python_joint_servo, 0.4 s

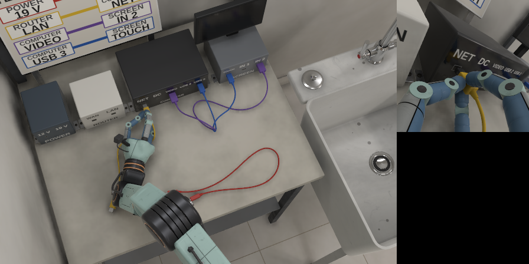R joints -14 50 94 -127 74 -113, 675 -18 52, 80 -60 -4, -60 -80 2, 5, tips 0 -5 145, 12 6 146, -12 5 146. Torso joints 182. Base. Camera 83 145 1454, 31 -18 -93, -48 -88 1
arm.servo_j([-0.244, 0.878, 1.633, -2.208, 1.291, -1.977])
arm.gripper.move(0.005)
arm.move_thumb(0.000, -0.005, 0.145)
arm.move_index(0.012, 0.006, 0.146)
arm.move_middle(-0.012, 0.005, 0.146)
torso.move(0.182)
base.move(0.000, 0.000, 0.000)

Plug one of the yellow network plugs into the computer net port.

arm.servo_j([-0.241, 0.895, 1.584, -2.195, 1.274, -2.005])
arm.gripper.move(0.000)
arm.move_thumb(0.000, 0.004, 0.140)
arm.move_index(-0.004, -0.002, 0.137)
arm.move_middle(0.004, -0.002, 0.137)
